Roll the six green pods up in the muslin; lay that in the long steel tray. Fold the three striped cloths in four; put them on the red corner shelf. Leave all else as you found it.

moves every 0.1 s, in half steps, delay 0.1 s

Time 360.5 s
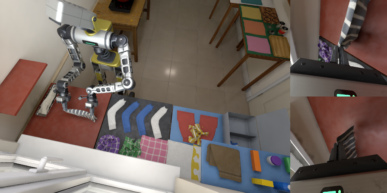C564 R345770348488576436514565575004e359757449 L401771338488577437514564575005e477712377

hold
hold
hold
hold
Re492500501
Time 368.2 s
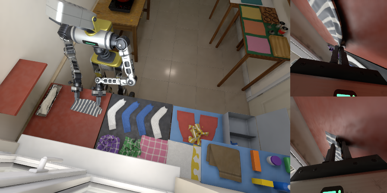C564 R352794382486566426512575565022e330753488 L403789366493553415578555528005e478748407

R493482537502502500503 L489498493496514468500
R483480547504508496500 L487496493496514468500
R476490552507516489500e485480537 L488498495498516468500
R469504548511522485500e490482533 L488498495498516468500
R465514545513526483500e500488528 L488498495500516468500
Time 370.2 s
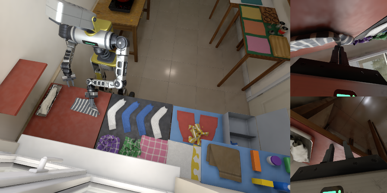C564 R328798419489591460582531548029e335744514 L391788361502550413587457477003e457739394

hold
R502492506 L494502500499504492500
R503484518500500498500 L490502501501508484500
R495488536506506496500 L484500499500512476500
R490496549510514493500e516484527 L480500499500516470500
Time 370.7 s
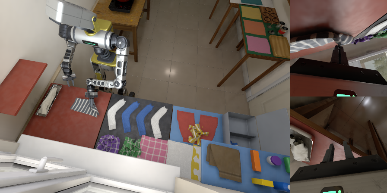C564 R329796421489591460582531549029e335743515 L390788361503550413584452475003e456739394

R488504551511516491500e532490524 L480500499502518468500
R484512549513516491500 L484498499502518470500
R475524536513518491500 L482500501502518470500
R468534524513518491500 L482500501502518468500
R467536516513518491500 L482500499502518468500
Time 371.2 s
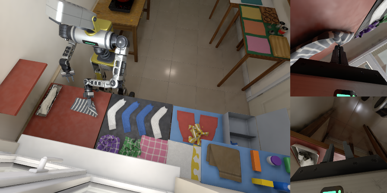C564 R325798434492596472590519539029e340740520 L385788361503550413561431462003e449735392

R469536514511516491500 L482500499502518468500
R475528510510512493500 L482500501502518470500
R483520509508508495500 L482500503502518470500
R490510505 L482498501502518470500
R498502500500502500500 L482498503502518470500
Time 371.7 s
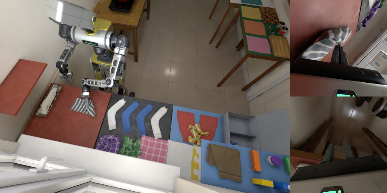C564 R317807437496598483596509528029e338743516 L380788362503550413531417453003e442732392

L476500506500518472500
R500500500 L468500506500516476500
L459500511501514484500
L449498516501512492500
L445498520500510498500
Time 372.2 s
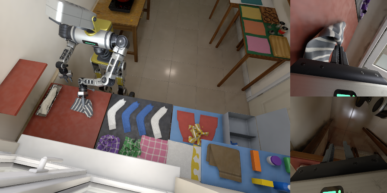C564 R317807437496598483596509527029e338743515 L372788363501550413502413450003e434729393

L446498524500512500500
L448498528500516500500
L450498530500518500500
L462500527500516500500
L475500520500514500500
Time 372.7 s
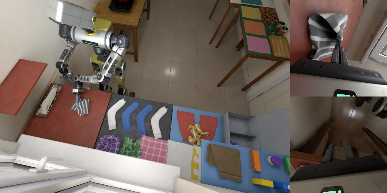C564 R317807437496598483596509527029e338743515 L357787370491550414495413450003e425729400

L489500511
hold
hold
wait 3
L500500498
hold
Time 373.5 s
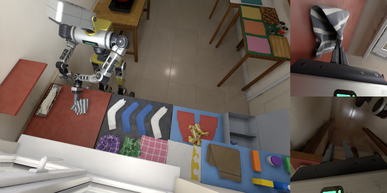C564 R317807437496598483596509527029e338743515 L354787373486550415492413451003e424729400

hold
hold
L496502506502506500500
L491504513504512498500
L485506519506516498500
L482508525510520497500
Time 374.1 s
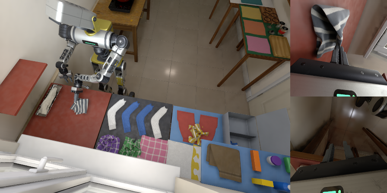C564 R317807437496598483596509527029e338743515 L353787374482551416489414450003e425728400

L484510527512522497500
L486512529512522497500
L490516529514522495500
L496520526516520493500
L499516520514516493500
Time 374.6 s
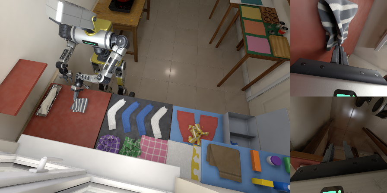C564 R317807437496598483596509527029e338743515 L349791382468561427476420444003e427727397

L501510514510512495500
L501506508
hold
hold
hold
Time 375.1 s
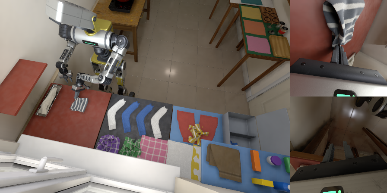C564 R317807437496598483596509527029e338743515 L349793385464567435468425441003e429727395

L500500500500500500510
L500500500500500500507
hold
L500500500500500500497
L500500500500500500495
L500500500500500500504
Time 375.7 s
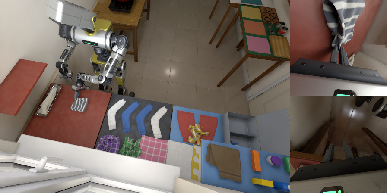C564 R317807437496598483596509527029e338743515 L349793385464567435468425441006e429727395

hold
hold
L500500500500500500508
hold
hold
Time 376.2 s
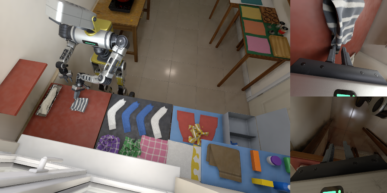C564 R317807437496598483596509527029e338743515 L349793385464567435468425441018e429727395

hold
L504494504
L509486513
L511478517502498502505
L515470513504494504500
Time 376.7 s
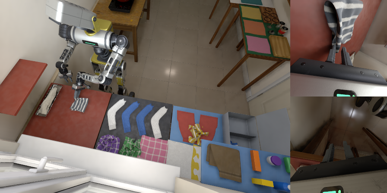C564 R317807437496598483596509527029e338743515 L350791387464567435468426441020e430727394

L516472505508486505503
L512480499515478511500
L508486495519474513504
L507488491519472515500
L507486489519472515503
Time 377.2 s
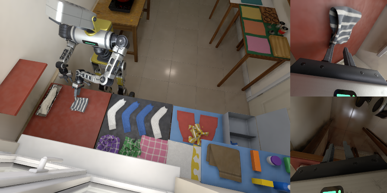C564 R317807437496598483596509527029e338743515 L353785387469572438487432428030e433726392

L509486487519472515500
L507486487519472515504
L507486489519472515500
L507486487517472515503
L507486487517472515500
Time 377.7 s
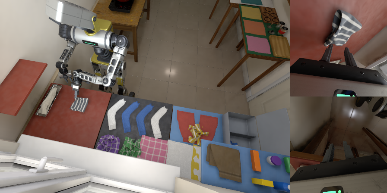C564 R317807437496598483596509527029e338743515 L356781384474579444517447417040e437728391

L507486487519472515504
L509486487519474515500
L507484487519474515503
L505484490519472513500
L507486487519472513504
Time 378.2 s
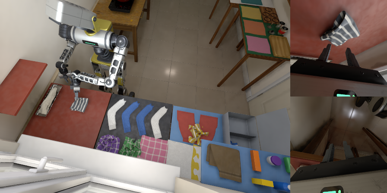C564 R317807437496598483596509527029e338743515 L358777381476585453545467417047e441730390

L507486487519472515500
L507484489519472515503
L505484490517472515500
L505484488517472515504
L505486488519474515500
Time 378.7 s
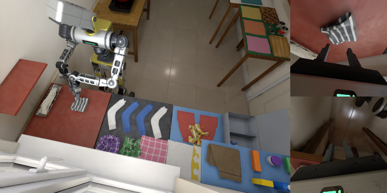C564 R317807437496598483596509527029e338743515 L360772378476589462570489429058e444732391

L505488490517478513500
L504490494513482509500
L502494496506488506500
L500498498
hold
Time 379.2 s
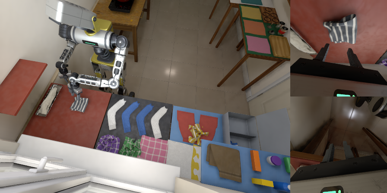C564 R317807437496598483596509527029e338743515 L361770375473591469581504442058e446733391

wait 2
L502500498 B500500499
R500500502 L504500498 B500500497
R498500504 B500500496
R498500504500502500500 L504500500500498500500 B500500494
R498500504 L506500498 B500500493
R500500504 L508500495500498500500 B500500492
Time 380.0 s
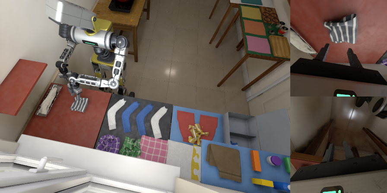C564 R316807439496598483596509525029e339743517 L360770376473591469581503441058e446733391

R500500504 L508500495500498500500 B500500491
R498500504500502500500 L510500495500496500500 B500500489
R498500504 L512500493500496500500 B500500487
R498500504 L513500491500496500500 B500500486
R498500504 L515500491500496500500 B500500486
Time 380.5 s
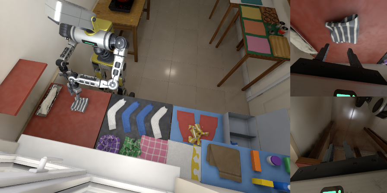C564 R315807444495598483598509520029e341743521 L359770376473591469580503440058e444733389

R500500504500502500500 L519500491500494500500 B500500485
R500500504 L519500489500494500500e514508501 B500500483
R498500504 L519500489500494500500 B500500482
L521500488500494500500 B500500481
R498500502 L523500486500492500500 B500500480
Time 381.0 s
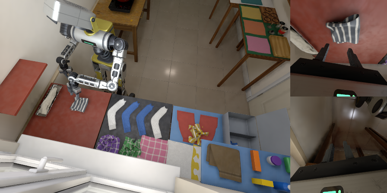C564 R313807451494598484599509513029e345742526 L358770377472591469579503439058e443735387

R500500504 L525500486500492500500 B500500480
R500500504500502500500 L525500486500492500500 B500500479
L525500484500492500500 B500500478
R500500502 L527500484500492498500 B500500478
L529500484500492498500 B500500477
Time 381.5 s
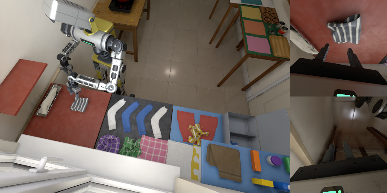C564 R312807460492598484600509504029e350742532 L357770377472591469579504439058e442735383

R500500502 L529500482500492500500 B500500477
L529500482500492500500 B500500476
L529502482502490500500 B500500476
R500500502 L529500484502490500500 B500500476
L531500482500490500500 B500500476
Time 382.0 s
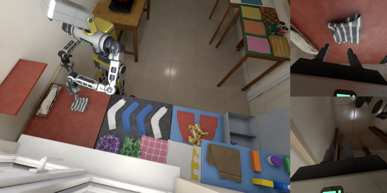C564 R311807470491598485600509495029e356742537 L356770378472591470578504438058e440736379

R500500500 L531500482500490500500 B500500476
L531500482500492500500 B500500476
L531500482500492500500 B500500476
L531500482500490500500 B500500476
L531500482500490500500 B500500477
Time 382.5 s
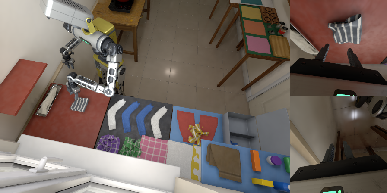C564 R312807480489598486599509486029e363742543 L356770378472591471578504438058e439736375

R500500498 L531502482500490500500 B500500477
L531500482500492500500e526504500 B500500477
L529500482498492498500 B500500478
R500500498 L529500482500490498500 B500500479
L529500482500490500500 B500500480
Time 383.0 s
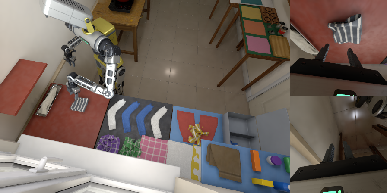C564 R313807489488598487597509477029e369742547 L356770378472591470578503437058e438736371

R500500498e492498503 L527500484500492500500 B500500480
R500500498 L527500486500492500500 B500500481
L525500486500492500500 B500500482
R498500498500498500500 L523500484500492500500 B500500483
R498500496 L523502484500494500500 B500500484
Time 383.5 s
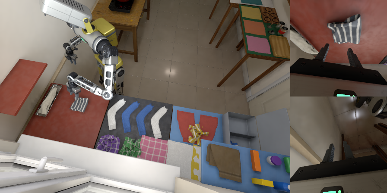C564 R314807496487598488595509470029e374742550 L357770378472591470579504438058e437736368

R500500496 L523502488500494500500 B500500486
R500500496 L521500488500494500500 B500500487
L519498489500494500500 B500500487
R500500498 L517500489500494500500 B500500488
R500500496500498500500 L515502491500494500500 B500500490
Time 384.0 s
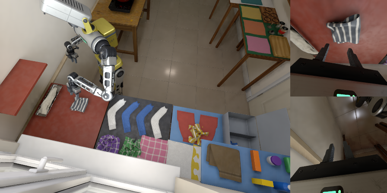C564 R315807500487598488593509465029e378742552 L358770377472591470579504439058e437735365

R498500494 L513500491 B500500492
R498500496 L514500493500496500500 B500500493
R498500496500498500500 L512500493 B500500494
R500500496 L510500493500498500500 B500500496
R500500496 L508500495500498500500 B500500497
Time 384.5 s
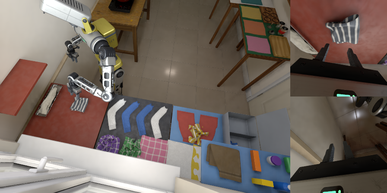C564 R316807502486598489593509464029e380743553 L358770377472591470579504439058e438734364

R500500496 L506500498500498500500
R498500496500498500500 L504500498
R498500496 L504500498500498500500
hold
hold
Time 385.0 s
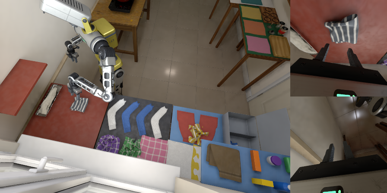C564 R316807502487598489593509464029e379743552 L360770376473591469580504440058e439734363

hold
Le497488490
Le494466474
Le489452465
Le487446465
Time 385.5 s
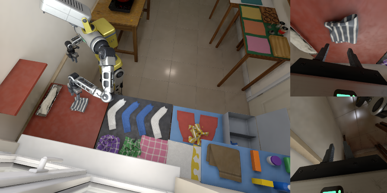C564 R316807502487598489593509464029e379743552 L360770376473591469580504441058e438730361

Le486446467
Le484446471
Le482446475
Le482444477
Le481446481
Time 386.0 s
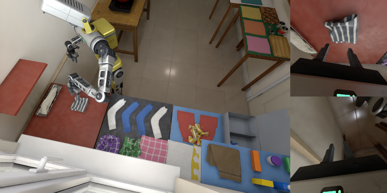C564 R316807502487598489593509464029e379743552 L360770376473591469580504441058e434716352

Le481446483
Le477442486
Le473442490
Le473446494
Le474444496
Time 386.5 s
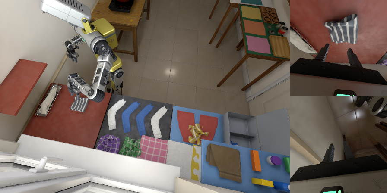C564 R316807502487598489593509464029e379743552 L360770376473591469580504441058e428700348

Le474450500
hold
hold
hold
hold
L498504496504492500503
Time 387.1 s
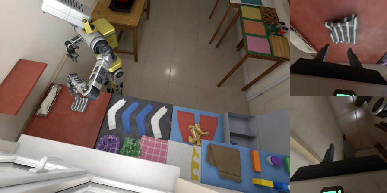C564 R316807502487598489593509464029e379743552 L360770376473591469580504441058e423691348

L493508492506484498504
L491512491510478497500
L489514489512472497500e488502503
L489514487514468497500
L489514487514468497503
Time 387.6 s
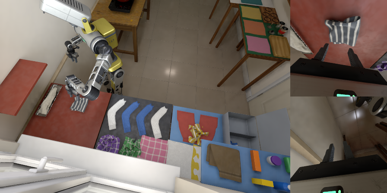C564 R316807502487598489593509464029e379743552 L358772374480594472589506455062e421692348

L491516487512470497500
L489516489512470495500
L487516489514468495500
L489516487514468497503
L489514487512470497500
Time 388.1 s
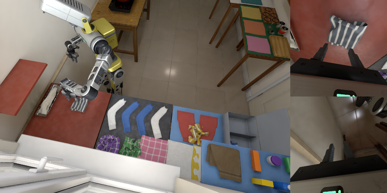C564 R316807502487598489593509464029e379743552 L355777370491597479599506485065e418695349

L489514489512470497500
L489516489514470497500
L489516489514468497504
L489514491512468497500
L489514491512470497500
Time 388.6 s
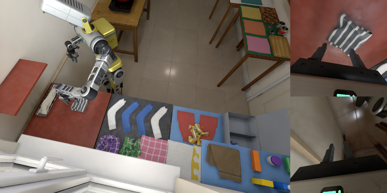C564 R316807502487598489593509464029e379743552 L352781367499600490599503516072e416699351

L489516493514470497500
L489518493514470497500
L489522491508478495500
L487530489504486496500
L487536491502490498500e477514514
